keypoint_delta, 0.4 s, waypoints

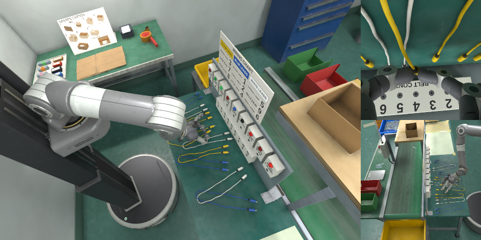R 28 984 548, 68 66 31, -31 -11 94, 4, tips 0 -22 159, 30 106 171, 0 5 160, -30 106 171. Base. Camera 1781, -11 83 54, 99 13 0

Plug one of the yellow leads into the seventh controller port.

R510494482499499505502500497t500511493i500498501m500486491r500492505 B500500500
